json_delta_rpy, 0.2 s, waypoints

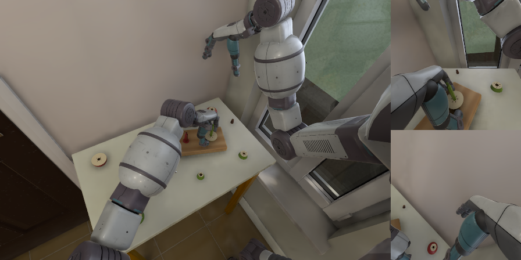R 593 -360 278, 0 0 -100, 100 0 0, 119, tips 21 -14 152, 30 130 154, 6 130 155. L 491 -230 40, -29 -8 -95, -29 96 0, 36, tips 23 -19 142, 23 -95 142, 9 -56 78. Camera 229 197 723, 38 -47 -79, -72 -69 6

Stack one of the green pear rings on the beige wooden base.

{"right": {"position": {"x": 0.0, "y": 0.0, "z": 0.1}}, "left": {"position": {"x": 0.1, "y": -0.1, "z": 7.8}, "rotation": {"roll": -0.1, "pitch": 0.0, "yaw": -0.5}, "grip": 0.31, "thumb": {"thumb_x": 0.7, "thumb_y": -0.1, "thumb_z": -0.8}, "index": {"index_x": -0.5, "index_y": -0.1, "index_z": 0.7}, "middle": {"middle_x": 0.0, "middle_y": 1.0, "middle_z": 4.0}}}
